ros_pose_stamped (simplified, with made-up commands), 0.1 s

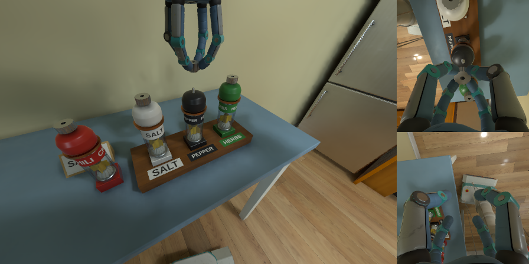R 296 -413 1124, -1 0 -100, -80 59 1, 49, tips 0 -31 123, 32 0 123, 0 32 123, -32 0 123. L 414 -67 1062, -1 0 -100, 62 79 -1, 20, tips 0 16 122, 17 0 122, 0 -17 122, -16 0 122. Base. Head -13 42. Camera 158 -18 1126, 73 -16 -67, -22 -98 0
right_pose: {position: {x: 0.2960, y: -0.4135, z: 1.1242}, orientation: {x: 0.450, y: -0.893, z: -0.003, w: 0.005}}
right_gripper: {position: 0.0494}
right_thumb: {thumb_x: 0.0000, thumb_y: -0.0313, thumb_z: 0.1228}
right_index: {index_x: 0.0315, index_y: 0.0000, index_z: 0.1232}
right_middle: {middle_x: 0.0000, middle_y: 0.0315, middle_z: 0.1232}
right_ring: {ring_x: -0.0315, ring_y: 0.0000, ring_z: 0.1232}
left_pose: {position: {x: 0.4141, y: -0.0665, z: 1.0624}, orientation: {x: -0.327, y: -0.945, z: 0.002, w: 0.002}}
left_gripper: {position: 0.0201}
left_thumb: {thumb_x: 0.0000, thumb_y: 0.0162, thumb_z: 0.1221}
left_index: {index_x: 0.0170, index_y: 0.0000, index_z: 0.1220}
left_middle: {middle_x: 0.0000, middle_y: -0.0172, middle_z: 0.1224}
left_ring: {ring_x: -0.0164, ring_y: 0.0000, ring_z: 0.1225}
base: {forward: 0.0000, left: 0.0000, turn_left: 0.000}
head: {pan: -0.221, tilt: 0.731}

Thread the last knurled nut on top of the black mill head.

right_pose: {position: {x: 0.2961, y: -0.4134, z: 1.1242}, orientation: {x: 0.450, y: -0.893, z: -0.003, w: 0.005}}
right_gripper: {position: 0.0498}
right_thumb: {thumb_x: 0.0000, thumb_y: -0.0314, thumb_z: 0.1229}
right_index: {index_x: 0.0318, index_y: 0.0000, index_z: 0.1233}
right_middle: {middle_x: 0.0000, middle_y: 0.0318, middle_z: 0.1233}
right_ring: {ring_x: -0.0318, ring_y: 0.0000, ring_z: 0.1233}
left_pose: {position: {x: 0.4141, y: -0.0654, z: 1.0481}, orientation: {x: -0.323, y: -0.946, z: 0.003, w: 0.002}}
left_gripper: {position: 0.0051}
left_thumb: {thumb_x: 0.0000, thumb_y: 0.0080, thumb_z: 0.1181}
left_index: {index_x: 0.0037, index_y: 0.0000, index_z: 0.1161}
left_middle: {middle_x: 0.0000, middle_y: -0.0032, middle_z: 0.1152}
left_ring: {ring_x: -0.0023, ring_y: 0.0000, ring_z: 0.1154}
base: {forward: 0.0001, left: 0.0000, turn_left: 0.000}
head: {pan: -0.222, tilt: 0.729}
